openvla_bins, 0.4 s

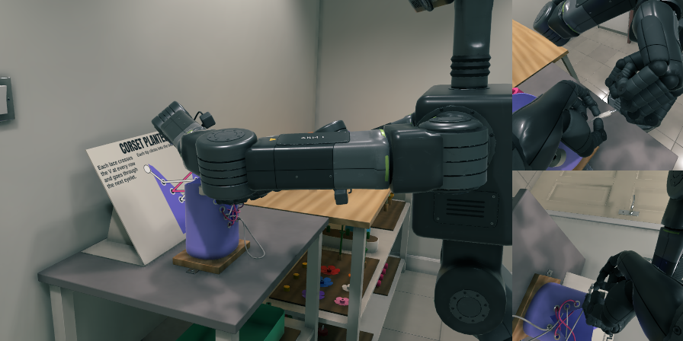R -24 60 1008, -53 42 73, -75 17 -64, 6, tips 18 32 106, 18 63 108, 6 43 74, -10 41 65, -22 40 58. L -45 79 1036, 19 97 -15, -79 6 -61, 0, tips 18 -36 106, 19 -53 108, 7 -45 62, -10 -42 56, -22 -41 51. Base. Camera 500, 1 -97 -25

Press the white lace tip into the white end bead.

156 103 174 105 128 85 16 128 128 128 128 128 128 128 128 128 128 128 129 129 128 129 128 128 128 128 128 128 0 128 128 128 128 128 128 128 128 128 128 128 128 128 128 128 128 128 128
